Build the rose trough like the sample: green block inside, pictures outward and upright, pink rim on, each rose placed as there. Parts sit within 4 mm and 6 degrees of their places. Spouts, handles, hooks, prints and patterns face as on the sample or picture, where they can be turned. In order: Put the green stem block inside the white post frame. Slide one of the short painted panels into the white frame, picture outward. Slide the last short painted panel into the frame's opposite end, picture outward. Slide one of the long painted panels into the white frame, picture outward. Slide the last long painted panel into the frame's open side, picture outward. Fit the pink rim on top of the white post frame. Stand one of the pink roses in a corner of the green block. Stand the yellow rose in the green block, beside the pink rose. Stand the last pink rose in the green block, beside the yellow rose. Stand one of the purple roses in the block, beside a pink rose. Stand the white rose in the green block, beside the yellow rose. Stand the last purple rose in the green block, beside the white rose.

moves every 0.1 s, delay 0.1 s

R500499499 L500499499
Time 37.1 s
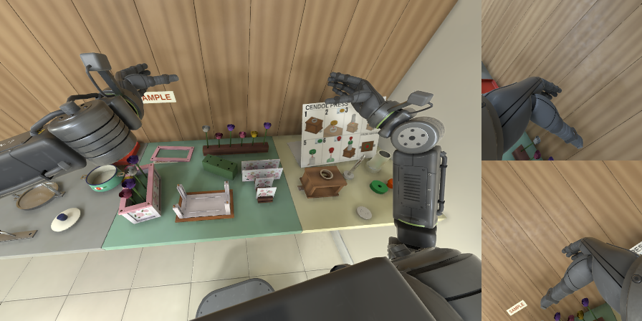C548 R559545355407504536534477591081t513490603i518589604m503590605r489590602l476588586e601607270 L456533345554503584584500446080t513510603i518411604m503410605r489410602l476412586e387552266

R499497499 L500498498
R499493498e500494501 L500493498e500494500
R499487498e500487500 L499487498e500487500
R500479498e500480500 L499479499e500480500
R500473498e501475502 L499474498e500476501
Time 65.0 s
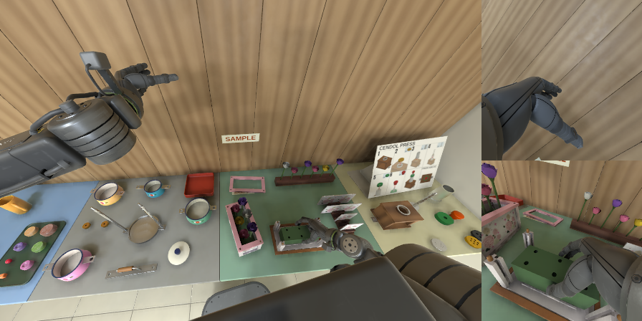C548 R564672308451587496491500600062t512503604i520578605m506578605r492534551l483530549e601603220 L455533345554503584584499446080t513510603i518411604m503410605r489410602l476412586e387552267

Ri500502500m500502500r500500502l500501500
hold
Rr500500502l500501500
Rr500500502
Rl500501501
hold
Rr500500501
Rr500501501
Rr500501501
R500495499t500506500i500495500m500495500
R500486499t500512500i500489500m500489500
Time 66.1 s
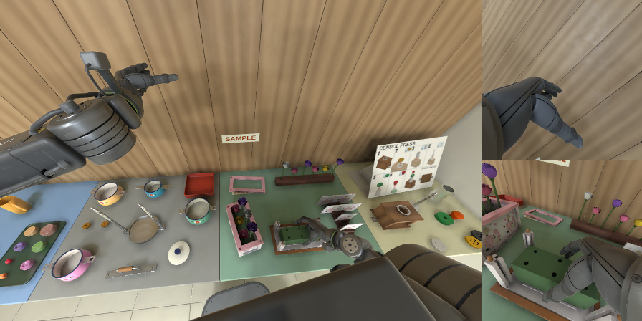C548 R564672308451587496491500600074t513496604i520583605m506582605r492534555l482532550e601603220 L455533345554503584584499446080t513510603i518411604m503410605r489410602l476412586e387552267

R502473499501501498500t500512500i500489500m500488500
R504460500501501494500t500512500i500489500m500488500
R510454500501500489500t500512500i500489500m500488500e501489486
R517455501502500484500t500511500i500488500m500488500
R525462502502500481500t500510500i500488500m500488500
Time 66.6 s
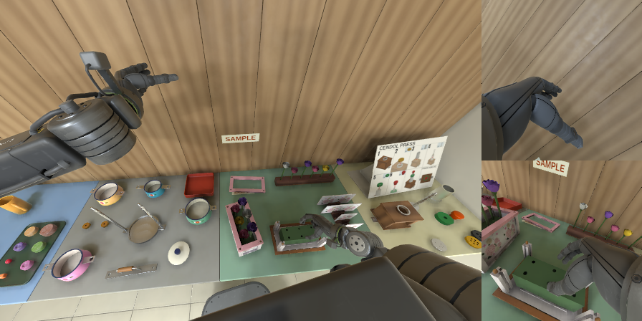C548 R565660308457590497491499600041t513513605i520567606m506566606r492534555l482532550e602600216 L455533345554503584584499446080t513510603i518411604m503410605r489410602l476412586e387552267

R532470502502501480500t500509500i500494500m500494500
R537477503502501480500t500503500i499495500m500496500
R541484503502500479500t500501500i499498500
R542489503503500479500t500504499i499495499m500496499r500500499
R543494503502500479500t500502500i500499500m500499500r500499500
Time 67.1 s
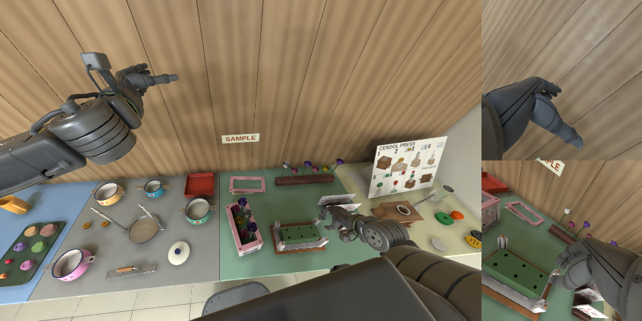C548 R581647310486599500492498600019t513523605i520555606m506554606r492534555l482532550e604595214 L455533346554503584584499446080t513510603i518411604m503410605r489410602l476412586e387552267

R543498503502501479500t500504499i500497499m500498499e493507498
R544502504502501478500t500500501i501501500m500501500e489512499
R543506503502501478500t500499500e489512500
R542510503502500478500t500499500r500501500
R540515503502500479500
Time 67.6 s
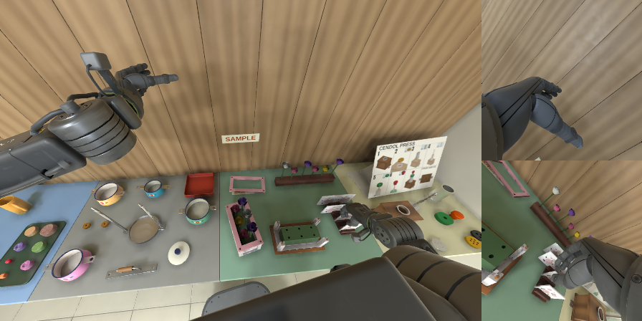C548 R601647312518598504492498600015t513525605i520553605m506553605r492533555l482532550e603597213 L455533346554503584584499446080t513510603i518411604m503410605r489410602l476412586e387552267

R537520503502500481500
R530524503502500484500
R521527502502500489500
R512525501501500493500
R505520500
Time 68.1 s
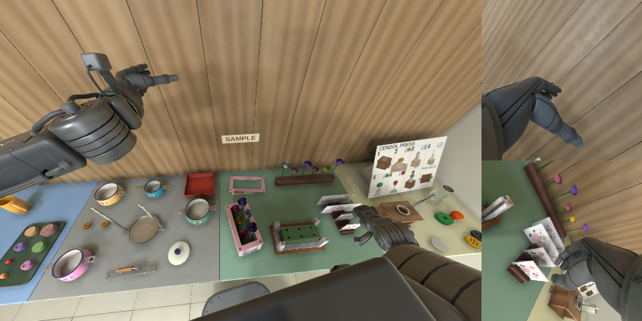C548 R618656314544590507491497600016t513525604i520553605m506553605r492534555l482532550e599602215 L455533346554503584584499446080t513510603i518411604m503410605r489410602l476412586e387552267

R501513499
R500507499
hold
hold
hold
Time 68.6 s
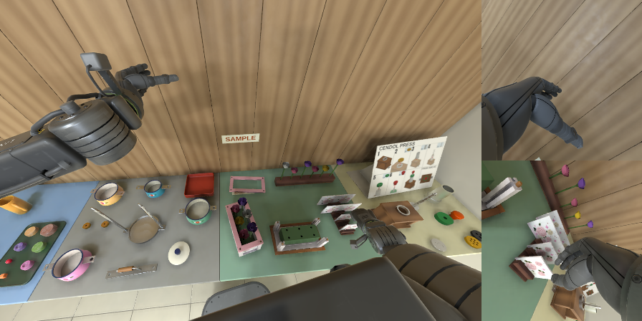C548 R619661314546588507491497600016t513525604i520553605m506553605r492534555l482532550e597604216 L455533345554503584584499446080t513510603i518411604m503410605r489410602l476412586e387552267

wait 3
R500507499
R501514499
R501516500
R500514500
hold
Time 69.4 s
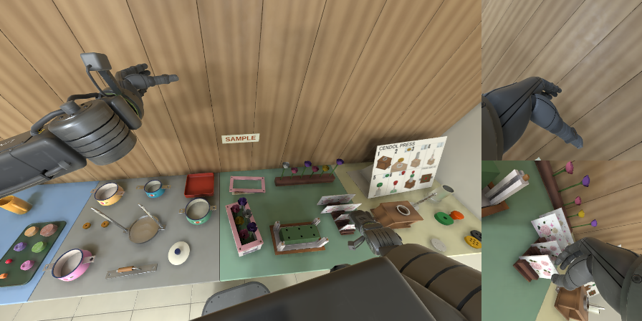C548 R620666315546588507491497600016t513525604i520553605m506553605r492534555l482532550e596606217 L455533345554503584584499446080t513510603i518411604m503410605r489410602l476412586e387552267

hold
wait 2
Rt500504500i500495500m500495500
R500500499
Rt500504500i500495500m500495500
Rt500504500i499495500m500495500
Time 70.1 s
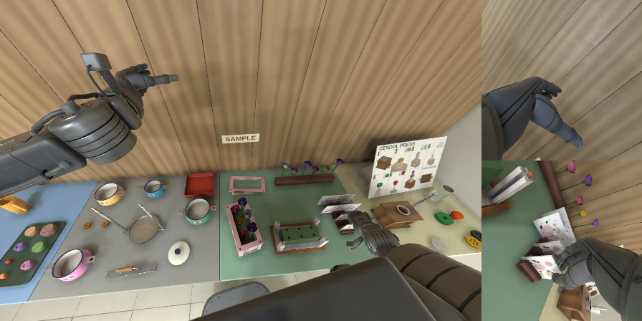C548 R619668315546588507491497600008t513528604i520549605m506549605r492534555l482532550e595607218 L455533345554503584584499446080t513510603i518411604m503410605r489410602l476412586e387552267

Rt500504500i500495500m500495500
Rt500504500i500495500m500495500
Rt500504500i500498500m500499500
Rt500502499i499498499m499498499
Rt500507497i498496498m499496497r500500498l500501499
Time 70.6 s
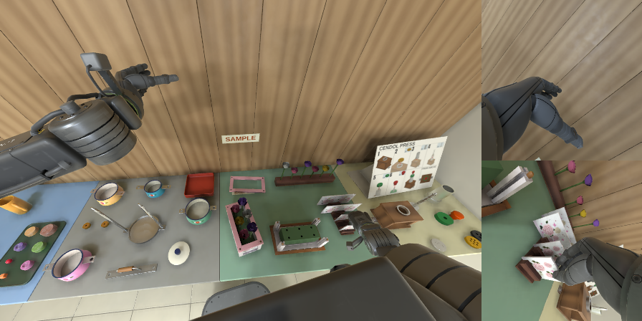C548 R620668315546588507491497600001t513532605i521545606m506545606r492534555l482532550e595607218 L455533345554503584584499446080t513510603i518411604m503410605r489410602l476412586e387552267

Rt501508497i498495498m499495497l501500498
Ri499495498r500500497l501500498
Rm500495498l501500498
Rr500500498l500500498
Rr500500498l500500498
hold
Rt500507498r500500498l500500498
Rl501500501
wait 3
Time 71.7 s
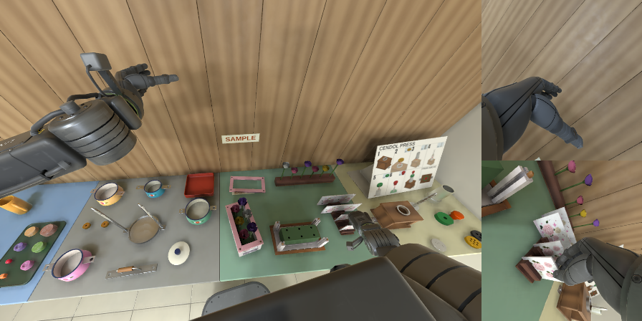C548 R620668315546588507491497600000t513533604i520545605m506545605r492534550l483533546e595607218 L455533345554503584584499446080t513510603i518411604m503410605r489410602l476412586e387552267

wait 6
R500490498
R500480498
R500464499
R499455499500498500500
R498453498500492500500
R496458498499485500500e528463491
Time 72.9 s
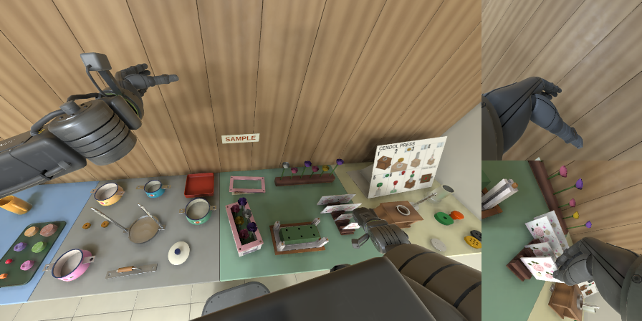C548 R620657315546588507490497599000t513532604i520545605m506544605r492534550l483533546e599602216 L455533345554503584584499446080t513510603i518411604m503410605r489410602l476412586e387552267

R494464497499480500500e526462492
R492469497499478500500e523463493
R490472496499478500500e520463495
R488473497499478499500e516467496
R486475496499478499500e507480495
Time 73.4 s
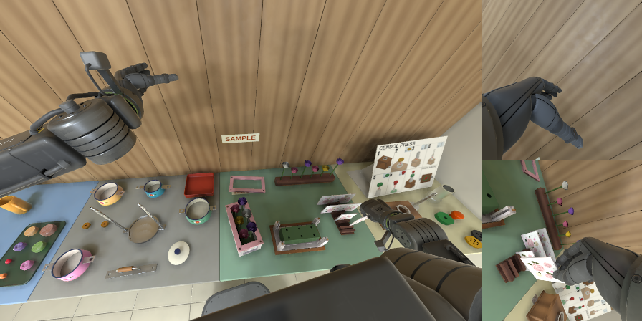C548 R617641314543589519463498593000t513532604i520545605m506544605r492534550l483533546e610585212 L455533346554503584584500446080t513510603i518411604m503410605r489410602l476412586e387552267

R484476496500478499500e501490494
R482478495500478500500e497497494
R481479495500478500500e498498496
R479481494500477500500e498500498
R478483495499477499500e500501499
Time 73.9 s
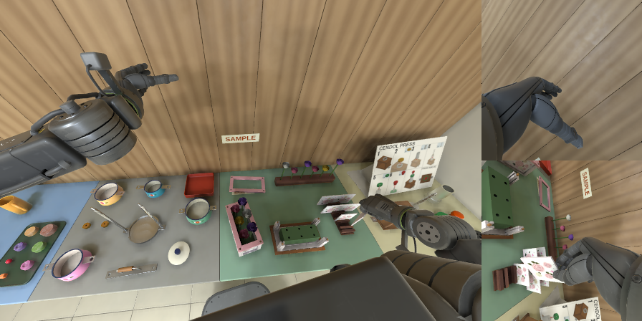C548 R609631313535588531434500575000t513532604i520545605m506544605r492534550l483533546e611580210 L455533346554503584584499446080t513510603i518411604m503410605r489410602l476412586e387552267

R476486494499478499500e500503502
R475489495499478499500e499507503
R474492494500478499500e496512503
R473496494500477500500e496515507
R473502494499478500500e495519508
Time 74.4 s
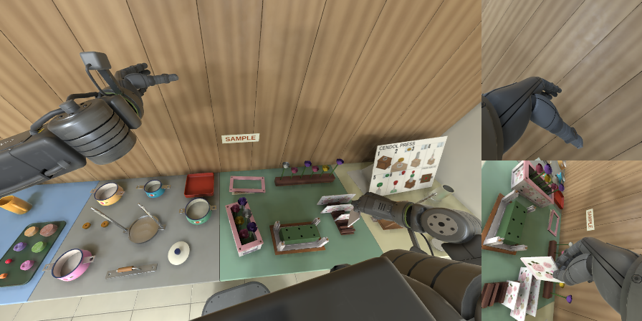C548 R598625311524588541412502548000t513532604i520545605m506544605r492534550l483533546e610582210 L455533346554503584584499446080t513510603i518411604m503410605r489410602l476412586e387552267

R475507494499478499500e495519510
R478513495500478499500e495520511
R481517496500478499500e495519512
R485521497500478499500e499515514
R488523497500480499500
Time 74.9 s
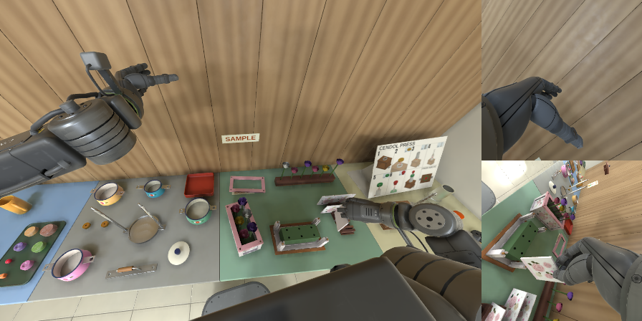C548 R587628309510588547401504515000t513532604i520545605m506544605r492534550l483533546e608591214 L455533346554503584584499446080t513510603i518411604m503410605r489410602l476412586e387552267

R492526497500483499500
R495528497500488500500
R497524498499493500500
R499518498
R500510499
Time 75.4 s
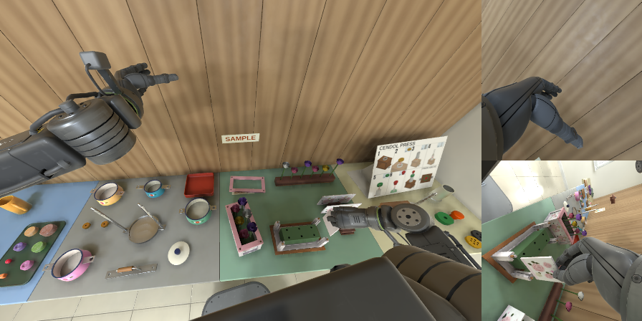C548 R583640308499588548401504491000t513532604i520545605m506544605r492534550l483533546e608594219 L455533345554503584584499446080t513510603i518411604m503410605r489410602l476412586e387552267

R500504499
hold
hold
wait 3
R500502500501499502500
R499505502501499504500
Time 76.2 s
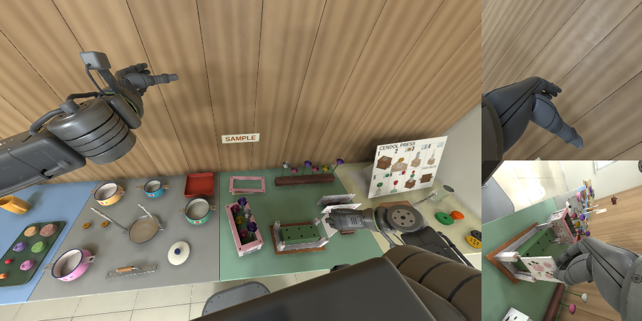C548 R583643308499588547401504490000t513532604i520545605m506544605r492534550l483533546e608595220 L455533345554503584584499446080t513510603i518411604m503410605r489410602l476412586e387552267

R499509502500499504500
R500511500
R500510499500499501500
R500508499
hold
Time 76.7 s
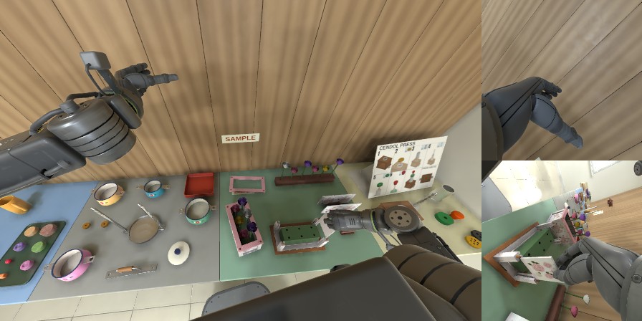C548 R583647309495588547401500489000t513532604i520545605m506544605r492534550l483533546e607597221 L455533345554503584584499446080t513510603i518411604m503410605r489410602l476412586e387552267

R500502499
hold
hold
hold
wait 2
R499509499
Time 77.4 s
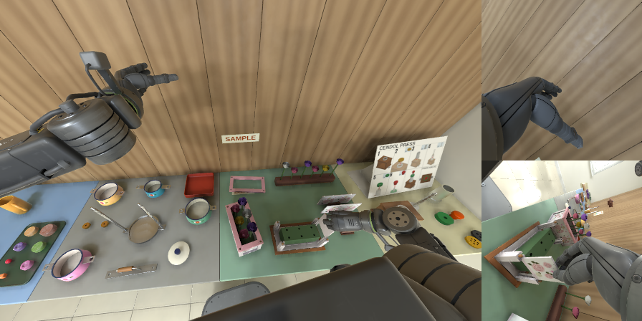C548 R583648309495588547401500488000t513532604i520545605m506544605r492534550l483533546e607597221 L455533345554503584584499446080t513510603i518411604m503410605r489410602l476412586e387552267

R499519499
R499528499
R500532499
R500532498499500500500
R500528498
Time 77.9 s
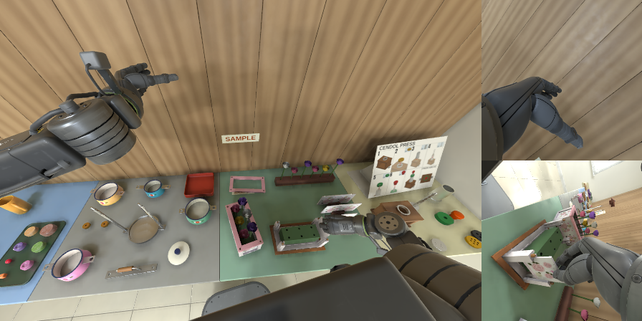C548 R583659309494588547401500488000t513532604i520545605m506544605r492534550l483533546e605600223 L455533345554503584584499446080t513510603i518411604m503410605r489410602l476412586e387552267

R499521498
R499514499
R500507499
hold
hold
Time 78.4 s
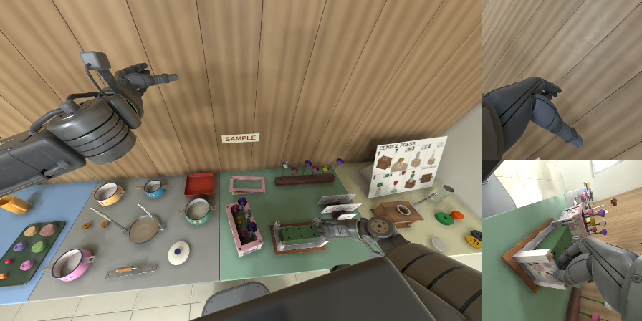C548 R583666309494588547401500488000t513532604i520544605m506544605r492534550l483533546e603603225 L455533345554503584584499446080t513510603i518411604m503410605r489410602l476412586e387552267

hold
Rt500504499i499498499m500498499
Rt501500500i500499500m500499500
Rt500499500i500501500m500501500
Rt500498500i500502500m500502500
Rt500498500i500503500m500503500
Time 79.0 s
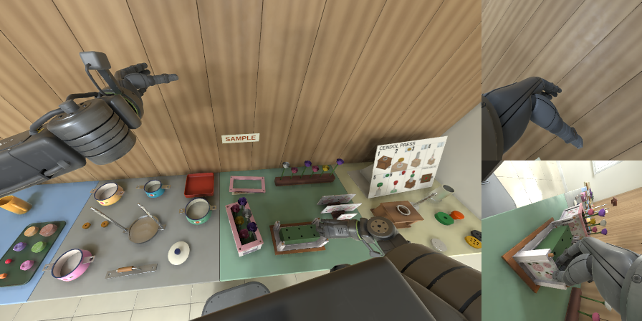C548 R583666309494588546401500488002t513531605i520545605m506545606r492534550l483533546e603603225 L455533345554503584584499446080t513510603i518411604m503410605r489410602l476412586e387552267

Rt500497500i500503500m500503500
Rt500495500i500506500m500507500r500500502l500500501
Rt500497500r500499502
Ri500504500r500500502l500500501
Rr500500502l500500501
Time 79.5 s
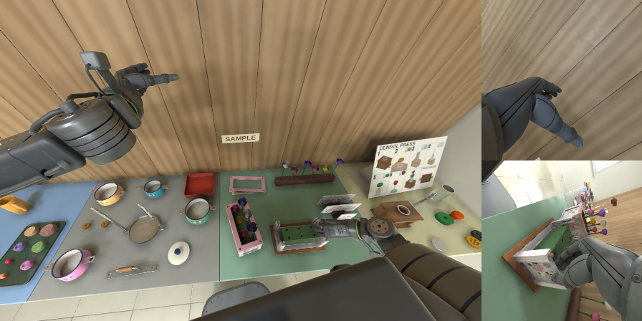C548 R583666309494588546401500488014t513526605i520552605m506553606r492533552l483533547e603603225 L455533345554503584584499446080t513510603i518411604m503410605r489410602l476412586e387552267

Rl500500501
Rr500500502l500500502
hold
Rr500500502
Rl500500501
hold
R499494499t500499500
R499485499
R501476499499498500500
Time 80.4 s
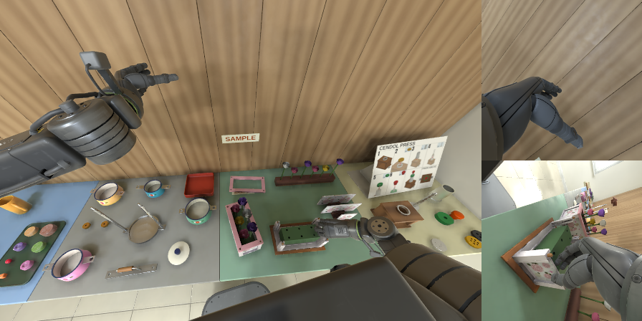C548 R583665309494588546401500488015t513525605i520553605m506553606r492533555l482533550e603603225 L455533345554503584584499446080t513510603i518411604m503410605r489410602l476412586e387552267

R504471500498494499500
R507472502495489499500e523481516
R510477505494484498500e531474529
R513483506492481498500e536467538
R515486507492480497500e535462544
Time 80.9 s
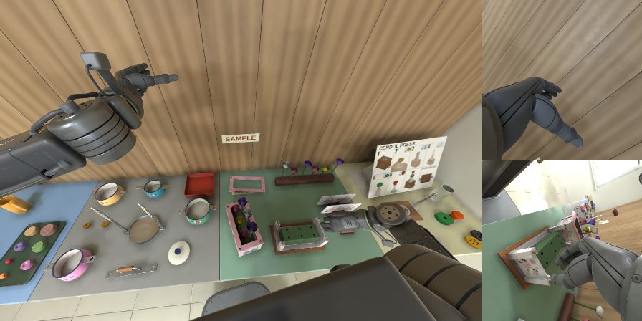C548 R586654310490591540403501474016t513525605i520553605m506553606r492533555l482533550e611597229 L455533346554503584584499446080t513510603i518411604m503410605r489410602l476412586e387552267

R516488507492480496500e532458547
R516489507492479496500e526457550
R516491507492479495500e520457552
R517492508493480495500e514456554
R517493508493480494500e508455556
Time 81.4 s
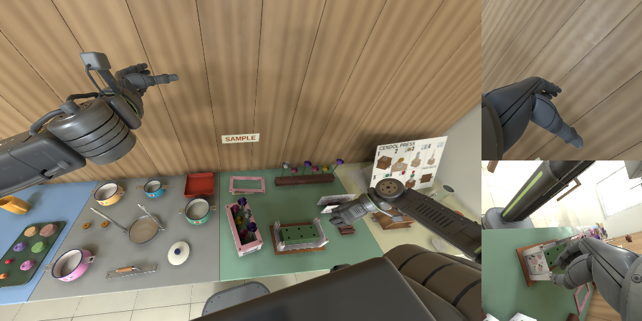C548 R593650313485596524417501444016t513525605i520553605m506553606r492533555l482533550e624578250 L455533345554503584584500446080t513510603i518411604m503410605r489410602l476412586e387552267

R517494508494480494500e502458556
R516495507494481494500e497472545
R515496506495483494500e495491528
R513497505496485494500e495501517
R510498503497487495500e495500516
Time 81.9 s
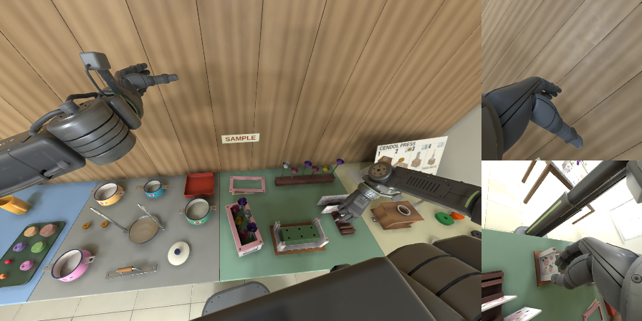C548 R600648317488599511437501423016t513525605i520553605m506553606r492533555l482533550e625564270 L455533345554504584584499446080t513510603i518411604m503410605r489410602l476412586e387552266

R507499502498490496500e496496515
R505499502498492497500e496494513
R504500501498494497500e496495513
R505499501499494497500e497493512
R505499501499494497500e497493512
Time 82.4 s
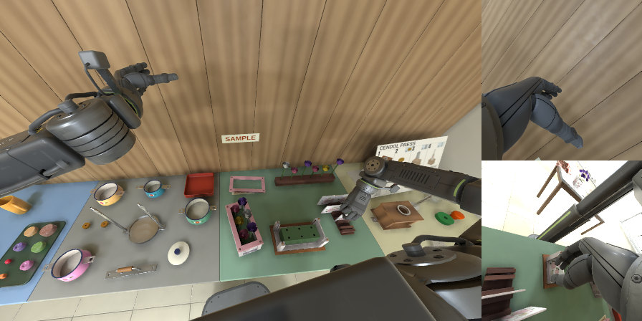C548 R604648318493600506449502414016t513525605i520553605m506554606r492533555l482533550e623561278 L455533345554503584584499446080t513510603i518411604m503410605r489410602l476412586e387552266

R505499501499493497500e496495514
R506500502498492497500e495494515
R508500503498490496500e493493519
R510500504498488495500e492492520
R513500505498486493500e490491522
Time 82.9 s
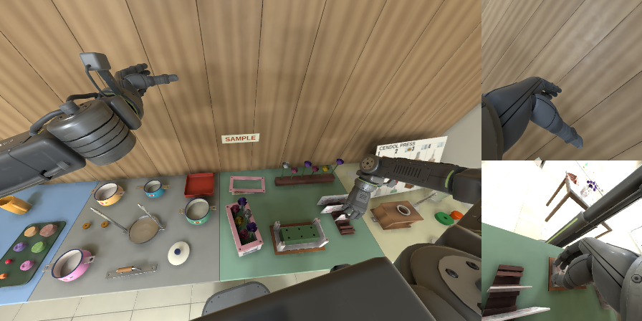C548 R607649320497600504461502408016t513525605i520553605m506553606r492533555l482533550e620558284 L455533345554503584584500446080t513510603i518411604m503410605r489410602l476412586e387552266

R514502506498483492500e489495521
R515504506498481491500e488498522
R515507505498480491500e488499519
R514508506499480491500e489501516
R512510505500480491500e490504515
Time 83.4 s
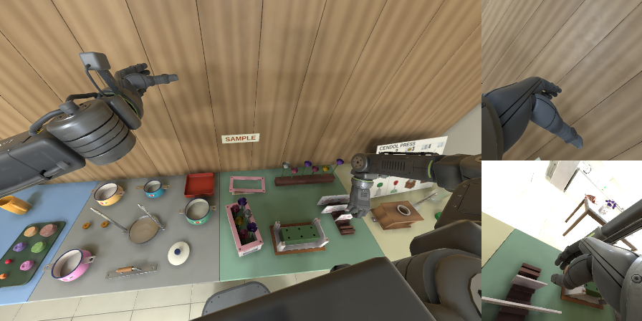C548 R614651323508600502486503401016t513525605i520553605m506553606r492533555l482533550e616557291 L456533345554503584584499446080t513510603i518411604m503410605r489410602l476412586e387552266

R510514504500483492500e490507513
R508518503501486494500e490510513
R505519501501491496500e491512511
R502517500e492511509
R500512499e494508506
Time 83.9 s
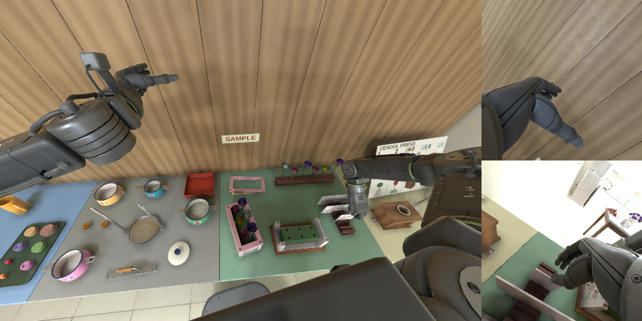C548 R619658325517598505509503400016t513525605i520553605m506553606r492533555l482533550e612560297 L456533345554503584584499446080t513510603i518411604m503410605r489410602l476412586e387552266

Re497506503
hold
hold
hold
hold
hold
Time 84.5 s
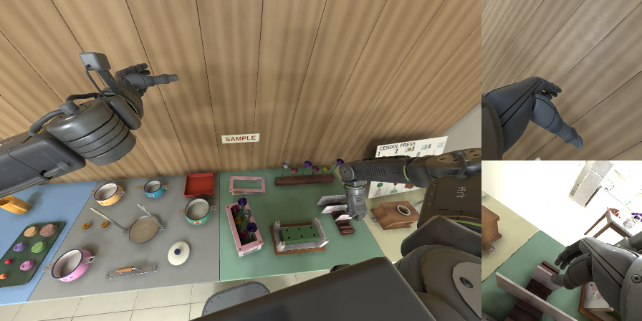C548 R619661325517598505509503400016t513525605i520553605m506553606r492533555l482533550e611562298 L456533345554503584584500446080t513510603i518411604m503410605r489410602l476412586e387552266

R500507501
R500514502
R499516502
R499513500
R499508499
hold
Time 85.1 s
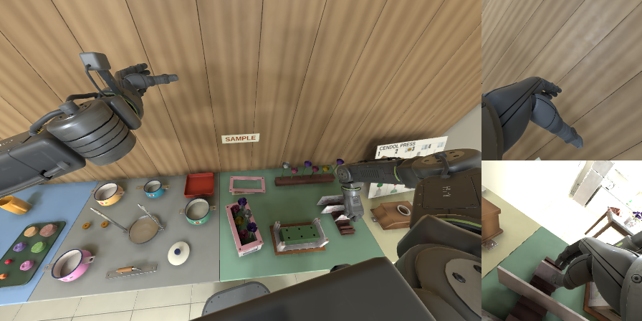C548 R619666326517598505509503400016t513525605i520553605m506553606r492533555l482533550e608566300 L456533345554504584584499446080t513510603i518411604m503410605r489410602l476412586e387552266

hold
hold
hold
Rt500504500i500497500m500496500
Rt500506500i500495500m500494500
Rt500506500i500495500m500494500
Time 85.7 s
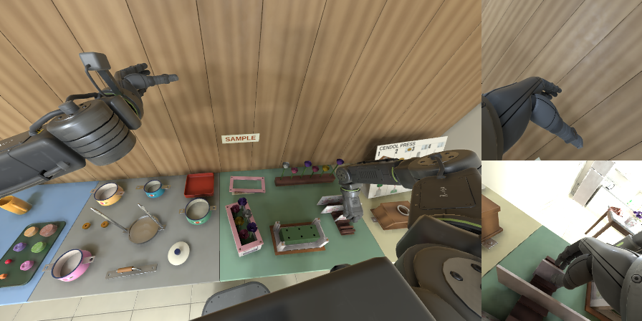C548 R619667326517598505509504400014t513526605i520552605m506553606r492533555l482533550e607567300 L456533345554503584584500446080t513510603i518411604m503410605r489410602l476412586e387552266

Rt500506500i500495500m500494500
Rt500505500i500495500m500494500
Rt500506500i500494500
Rt500504498i499499499m499497498
Rt501509496i499498498m499496497r500501498l500500498
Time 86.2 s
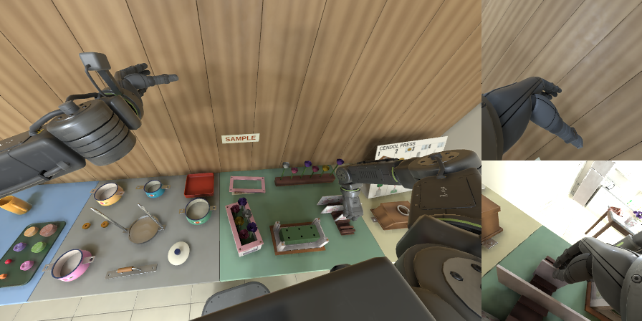C548 R619667326517598505509504400001t513532606i520545606m506545607r492533555l482533550e607566301 L456533345554503584584500446080t513510603i518411604m503410605r489410602l476412586e387552266

Rt501510496i499498498r500500497
Rt501510497i499496499m500495498l501500498
Rr500500498l501500498
Rm499494497r500500498
hold
Rr499500498l500500498
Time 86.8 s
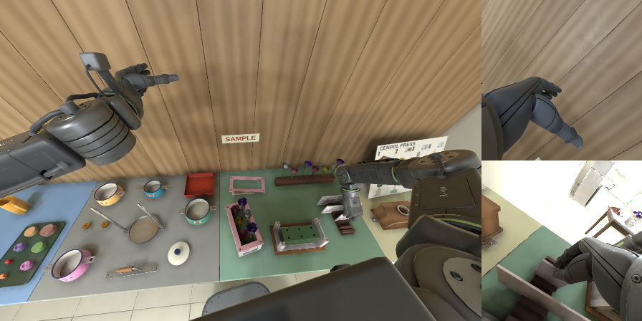C548 R619667326517598505509504400000t513533605i520545606m505545606r492534551l483533546e607567300 L456533345554503584584500446080t513510603i518411604m503410605r489410602l476412586e387552266

Rl501499500
Rm500496498r500500498
hold
hold
Rl501500501
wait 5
R500490499
R498480499
R492468497500503500500
